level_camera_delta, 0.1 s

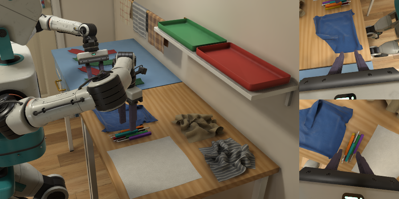R -81 716 1061, 0 100 0, 63 0 -77, 53. L -222 704 1319, 17 90 -40, -92 0 -39, 40. Base. Camera 1554, 0 50 87, 100 0 0

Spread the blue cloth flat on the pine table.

R492498502500485500496 L500500500 B500500500
